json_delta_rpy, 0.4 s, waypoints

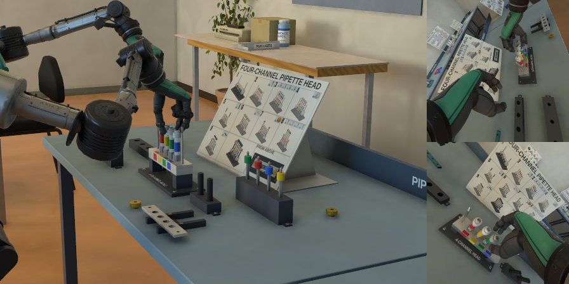R 564 -28 146, -1 -2 -100, 98 20 -1, 33, tips 15 22 125, 24 70 126, 6 70 126, -9 40 64, -21 40 57. L 579 206 221, 0 0 -100, -51 86 0, 33, tips 15 -23 125, 23 -71 125, 6 -71 126, -10 -40 66, -21 -39 60. Base. Camera -67 -1651 548, 41 88 -24, 91 -42 0

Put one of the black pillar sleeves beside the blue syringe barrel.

{"right": {"position": {"x": 0.3, "y": 0.1, "z": 11.1}, "grip": 0.35, "thumb": {"thumb_x": 0.0, "thumb_y": -0.1, "thumb_z": -1.0}, "index": {"index_x": 0.0, "index_y": 0.3, "index_z": 0.0}, "middle": {"middle_x": 0.0, "middle_y": 1.1, "middle_z": -1.0}, "ring": {"ring_x": -0.2, "ring_y": 0.0, "ring_z": 2.3}, "little": {"little_x": -0.1, "little_y": -1.0, "little_z": 2.1}}, "left": {"thumb": {"thumb_x": 0.1, "thumb_y": 0.1, "thumb_z": 0.0}, "middle": {"middle_x": 0.0, "middle_y": 0.1, "middle_z": 0.0}, "ring": {"ring_x": 0.0, "ring_y": 0.1, "ring_z": -0.1}, "little": {"little_x": 0.2, "little_y": 0.0, "little_z": 0.1}}, "base": {"forward": -0.1, "left": 0.0, "turn_left": 0.0}}
